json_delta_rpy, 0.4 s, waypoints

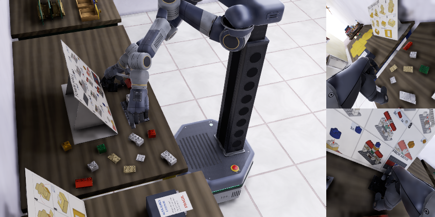R 536 -118 0, 0 0 -100, 96 -26 0, 26, tips 16 18 107, 17 75 108, 6 44 71, -10 40 63, -21 39 57. L 523 320 183, 0 0 -100, -34 -94 0, 34, tips 15 -13 110, 15 -80 111, 6 -44 74, -10 -40 66, -21 -39 59. Base. Camera 732 1346 1243, -22 -69 -69, -96 29 1

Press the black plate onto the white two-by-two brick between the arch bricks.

{"right": {"position": {"x": -4.1, "y": 11.3, "z": 33.1}, "grip": 0.12, "thumb": {"thumb_x": 0.0, "thumb_y": 6.0, "thumb_z": -2.0}, "index": {"index_x": 0.6, "index_y": -5.5, "index_z": -1.8}, "middle": {"middle_x": 0.0, "middle_y": 0.1, "middle_z": -4.9}, "ring": {"ring_x": 0.1, "ring_y": 0.5, "ring_z": -4.8}, "little": {"little_x": 1.0, "little_y": 1.0, "little_z": -2.7}}, "left": {"position": {"x": 0.2, "y": -0.8, "z": 0.2}, "rotation": {"roll": 0.0, "pitch": -0.1, "yaw": 0.0}, "thumb": {"thumb_x": 0.0, "thumb_y": 0.3, "thumb_z": 0.0}, "index": {"index_x": 0.0, "index_y": -0.2, "index_z": 0.0}, "middle": {"middle_x": 0.0, "middle_y": 0.0, "middle_z": 0.1}, "ring": {"ring_x": -0.1, "ring_y": -0.2, "ring_z": 0.2}, "little": {"little_x": 0.1, "little_y": 0.3, "little_z": -1.0}}, "base": {"forward": 0.0, "left": 0.2, "turn_left": 0.0}}
